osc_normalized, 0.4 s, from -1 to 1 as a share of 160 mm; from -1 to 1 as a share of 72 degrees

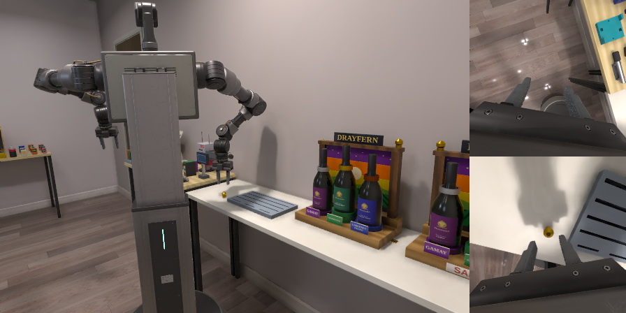R 307 -322 91, 0 0 -100, -54 -84 0, 45. L 514 296 308, 34 -3 -94, -9 -100 0, 66. Base. Camera -1238 -75 542, 96 -20 -19, -21 -98 -4

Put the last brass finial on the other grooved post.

[-0.032, 0.001, -0.059, 0.000, 0.000, 0.000, 0.19, 0.000, 0.000, 0.000, 0.000, 0.000, 0.000, -0.20, 0.000, 0.000, 0.000]
